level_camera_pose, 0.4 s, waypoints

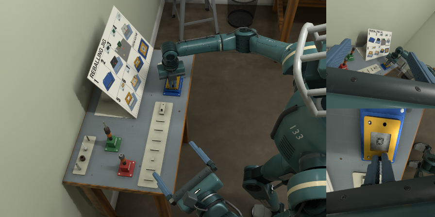R -65 1192 961, 0 100 0, 99 0 17, 6. L -40 794 390, -54 7 84, 79 -30 53, 110. Base. Camera 1240, -7 82 57, 100 9 0
R484798490500600500599500517006 L490699347446507584579470553110 B500500500

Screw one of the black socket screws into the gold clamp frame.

R484798490500600499570500429000 L490699348
